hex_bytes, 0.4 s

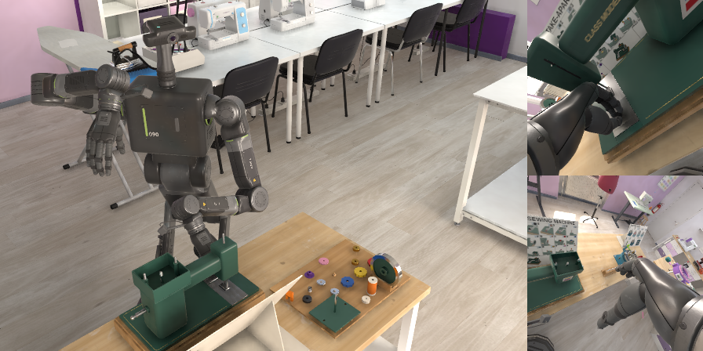R -416 746 1298, 0 100 0, -16 0 -99, 96, tips 15 -12 123, 21 106 124, 4 106 125, -13 107 122, -28 104 102. L -190 1199 1361, 9 100 2, -61 4 79, 3, tips 14 -38 124, 25 -56 125, 6 -56 125, -10 -43 56, -22 -42 51. Base. Camera 1280, 0 52 85, 100 1 0

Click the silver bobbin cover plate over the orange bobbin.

8057FE7FF8008008000008008008008008008008008008008008008008008008007EB7F682178C8877FCFFF812800800800800800800800800800800800800800800800800800
